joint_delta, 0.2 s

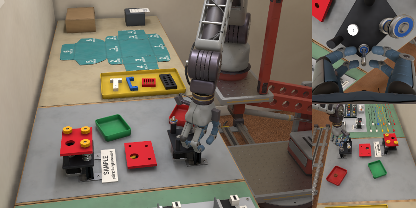R joints -63 39 92 0 49 -159, 576 540 861, -1 0 -100, -74 -67 1, 31, tips 18 -23 130, 18 24 131, -18 19 130, -18 -20 130. Torso joints 342. Camera 839 1392 1502, -14 -86 -50, -99 16 0

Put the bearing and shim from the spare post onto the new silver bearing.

R500500500500500500496t500501500i500497500m500502500r500498500
